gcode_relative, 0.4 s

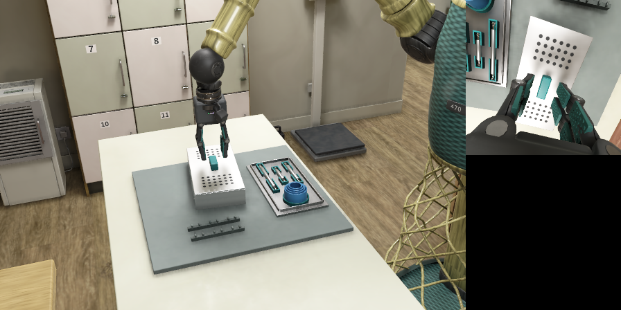R 763 -310 116, 0 1 -100, 93 -38 -1, 44. Base. Camera 1325 762 763, -44 -76 -48, -85 52 -4

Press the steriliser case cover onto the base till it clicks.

G91 G1 X0.9 Y-2.0 Z-9.2 A0.1 B0.0 C-0.5 S44.3
